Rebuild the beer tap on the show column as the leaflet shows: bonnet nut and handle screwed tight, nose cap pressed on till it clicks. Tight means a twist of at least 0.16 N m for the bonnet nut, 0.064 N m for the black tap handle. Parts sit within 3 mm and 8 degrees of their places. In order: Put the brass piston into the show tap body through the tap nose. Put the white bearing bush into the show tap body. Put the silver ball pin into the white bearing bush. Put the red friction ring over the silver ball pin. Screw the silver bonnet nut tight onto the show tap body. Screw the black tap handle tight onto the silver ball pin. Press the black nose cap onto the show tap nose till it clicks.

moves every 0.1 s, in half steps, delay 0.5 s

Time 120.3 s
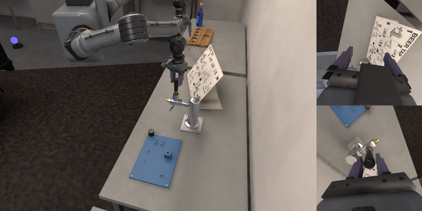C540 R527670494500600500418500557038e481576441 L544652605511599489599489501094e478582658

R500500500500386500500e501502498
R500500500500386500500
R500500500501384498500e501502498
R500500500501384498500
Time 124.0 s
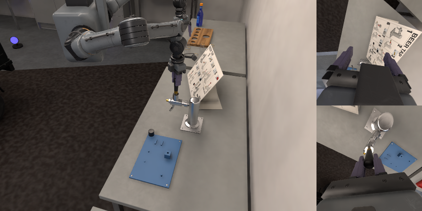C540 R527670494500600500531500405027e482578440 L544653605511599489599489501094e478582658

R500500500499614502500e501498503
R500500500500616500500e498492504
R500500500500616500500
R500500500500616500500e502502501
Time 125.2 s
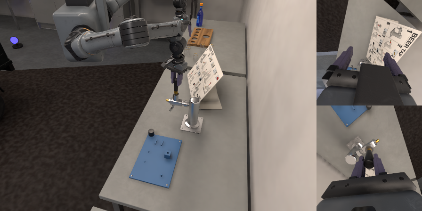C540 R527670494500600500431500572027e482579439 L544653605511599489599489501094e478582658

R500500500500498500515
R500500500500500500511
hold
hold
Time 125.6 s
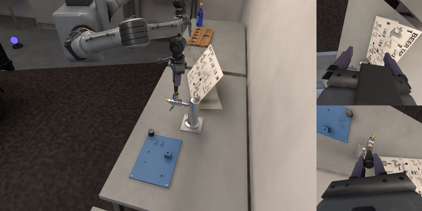C540 R527670494500600500476500597027e482579440 L544653605511599489599489501094e478582658

hold
hold
hold
R500500500500468500500
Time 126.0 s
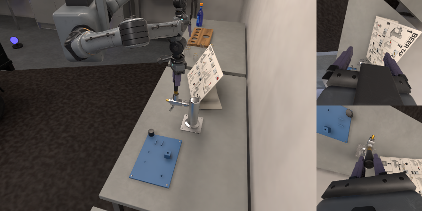C540 R527670494500600500476500597027e482579440 L544653605511599489599489501094e478582658

R500500500500420500500
R500500500500392500500e496480509
R500500500500384500500
R500500500500384500500e495478511
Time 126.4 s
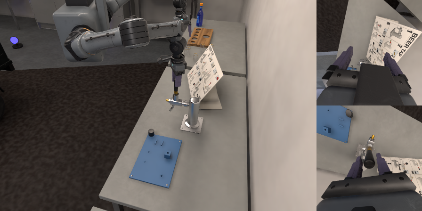C540 R527670494500600500476500597042e482579440 L544653605511599489599489501094e478582658

R500500500500386500500
R500498500500384500500
R500500500500384500500e498494504
R500500500500384500500
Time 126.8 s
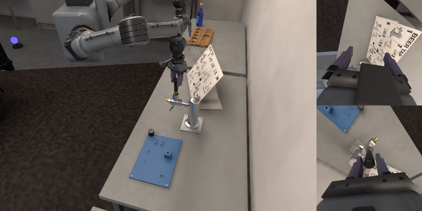C540 R527670494500600500440500580038e482576441 L544653605511599489599489501094e478582658

R500500500500384500500e501504498
R500500500500384500500
R500502500500384500500e501502498
R500500500501386498500
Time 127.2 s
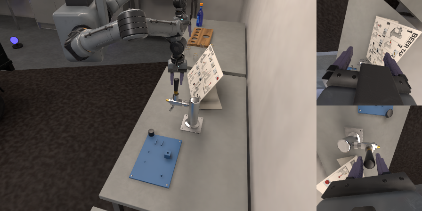C540 R527670494500600500400500491038e481572443 L544653605511599489599489501094e478582658

R501500498501386498500e499500497
R500498500500384500500e501504498
R500500500500384500500
R500500500500384500500e500502500
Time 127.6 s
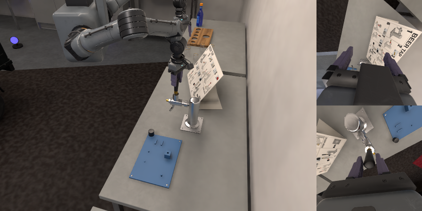C540 R527670494499600500445500416038e481572443 L544653605511599489599489501094e478582658

R500500500500384500500
R500500500500386500500e501502498
R500500500500384500500
R500502500500384500500e499496502
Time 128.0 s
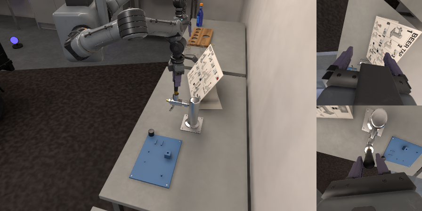C540 R527670494500600500531500405038e481572443 L544653605511599489599489501094e478582658

R500500500500384500500e501502498
R500500500500386500500
R500500500500386500462
R500500500500414500500
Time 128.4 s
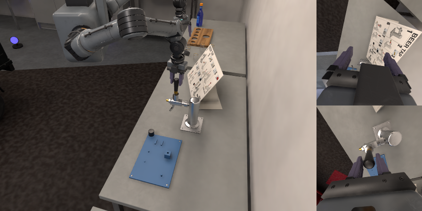C540 R527670494500600500594500465038e481572443 L544652605511599489599489501094e478582658

R500500500500464500500
R500498500500492500500
hold
R500500500500532500500
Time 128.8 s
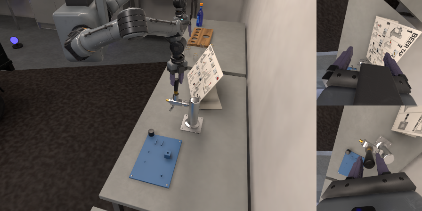C540 R527670494500600500591500541038e481571443 L544653605511599489599489501094e478582658

R500500500500580500500
R500500500500608500500
R500500500500616500500e504518491
R500500500500616500500
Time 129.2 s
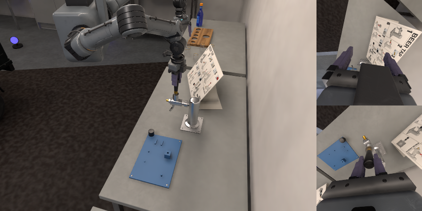C540 R527670494500600500560500580028e480569444 L544653605511599489599489501094e478582658

R500500500500616500500
R500500500500614500500
R500500500500616500500e504518491
R500500500500616500500
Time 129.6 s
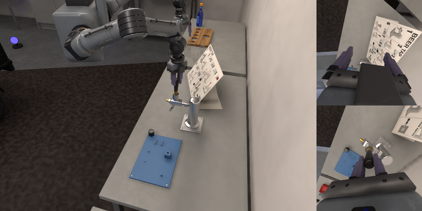C540 R527670494500600500592500540028e481573443 L544653605511599489599489501094e478582658

R502500501500616500500e498498499
R500500500500616500500
R500500500500616500500e498498499
R500500500500616500500e499494502
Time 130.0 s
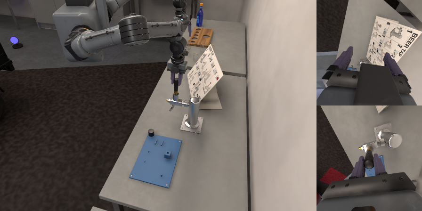C540 R527670494500600500588500453028e482577440 L544653605511599489599489501094e478582658

R500500500500616500500
R500500500500614500500e500500500
R500500500500616500500e498492504
R500500500500616500500
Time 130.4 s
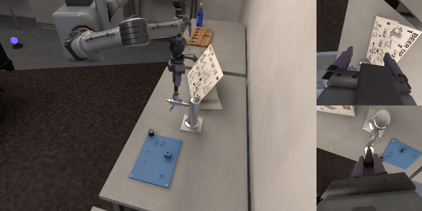C540 R527670494500600500529500404028e482579440 L544653605511599489599489501094e478582658

R500500500500616500500e501498503
R500500500499616502500
R500500500500616500500e499498502
R500500500500616500500e498492504
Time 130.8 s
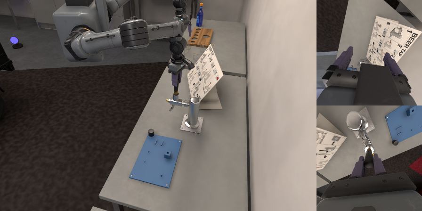C540 R527671494500600500443500418028e482579440 L544653605511599489599489501094e478582658

R500500500500616500500
R500500500500616500500e500502500
R500500500500614500500e498494504
R500500500500584500500
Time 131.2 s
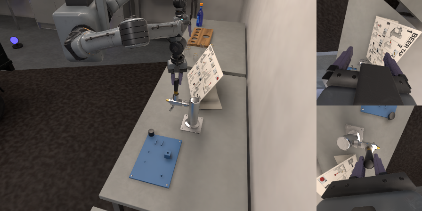C540 R527671494500600500400500493028e482579439 L544652605511599489599489501094e478582658

R500498500500538500500
hold
hold
hold
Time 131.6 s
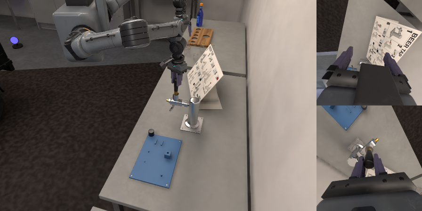C540 R527671494500600500432500574028e482579440 L544653605511599489599489501094e478582658

R500500500500500500515
R500500500500500500511
hold
hold
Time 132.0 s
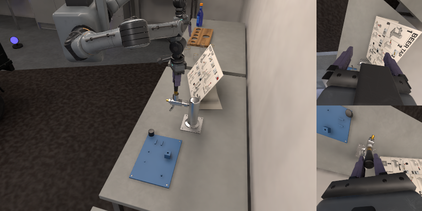C540 R527671494500600500476500597028e482579440 L544653605511599489599489501094e478582658

hold
hold
R500500500500484500500
R500500500500440500500e498488506
R500500500500402500500
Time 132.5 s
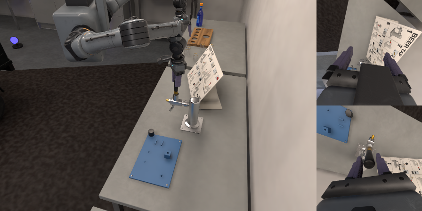C540 R527671494500600500476500597039e482579440 L544653605511599489599489501094e478582658

R500500500500386500500e496478509
R500500500500384500500
R500500500500384500500
R500500500500384500500e495478513
R500498500500384500500e498490506
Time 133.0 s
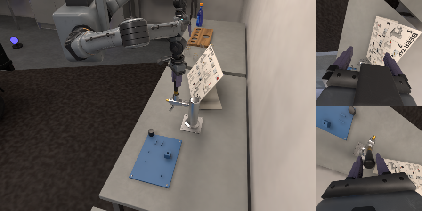C540 R527671494500600500456500590039e482578440 L544653605511599489599489501094e478582658

R500500500500384500500
R501500498500384500500
R500498500500384500500e500500500
R500500500500384500500
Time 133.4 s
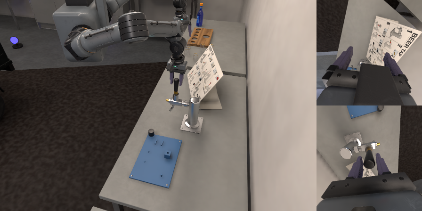C540 R527671494500600500403500523039e481574442 L544653605511599489599489501094e478582658

R500502500501386498500e499504497
R500500500501384498500
R500500500500384500500e501502498
R500498500500384500500
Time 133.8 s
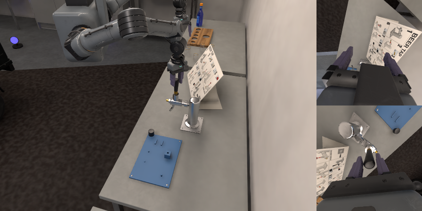C540 R527671494500600500422500438039e481571443 L544653605511599489599489501094e478582658

R500500500500384500500e500500500
R500500500500384500500e501504498
R500502500500386500500
R500500500500386500500e501502498
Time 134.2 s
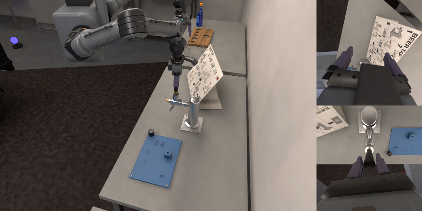C540 R527671494500600500500500400039e480572443 L544653605511599489599489501094e478582658

R500500500500384500500
R501500498500384500500e499502497
R500500500500384500500
R500500500500384500500
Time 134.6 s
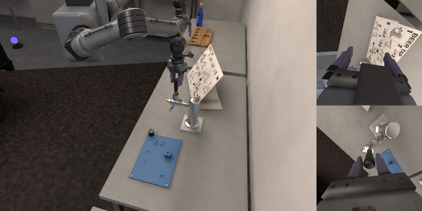C540 R527671494500600500571500429039e481572443 L544653605511599489599489501094e478582658

R500498500500398500496
R500500500500444500500
R500500500500484500500
hold
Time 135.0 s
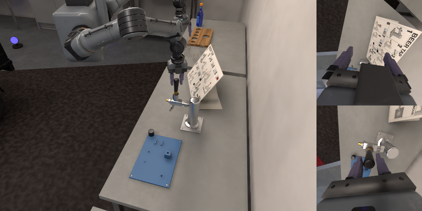C540 R527671494500600500598500522039e481572443 L544653605511599489599489501094e478582658

R500500500500500500496
hold
R500500500500500500496
hold
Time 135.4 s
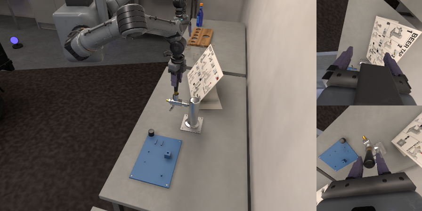C540 R527670494500600500562500578039e480569445 L544653605511599489599489501094e478582658

R500500500500500500496
hold
R500500500500516500500
R500500500500560500500
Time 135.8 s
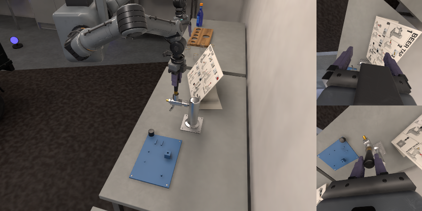C540 R527671494500600500560500580031e480569445 L544653605511599489599489501094e478582658

R500500500500600500500
R500500500500614500500
R500500500500616500500
R500500500500616500500e504518491
R500500500500614500500
